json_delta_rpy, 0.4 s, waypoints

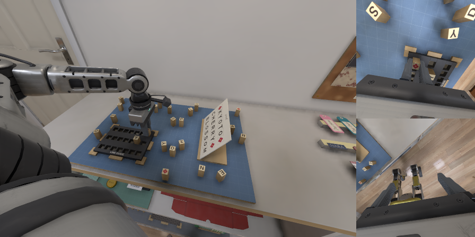R 289 -170 264, 0 0 -100, 0 -100 0, 110. L 339 379 47, 0 0 -100, -91 -42 0, 17. Base. Head 37 40. Camera 108 51 433, 61 46 -65, 60 -80 0

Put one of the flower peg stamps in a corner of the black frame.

{"right": {"position": {"x": -0.1, "y": 0.1, "z": 0.3}}, "left": {"position": {"x": 0.1, "y": 0.1, "z": -0.8}, "grip": 0.27}}
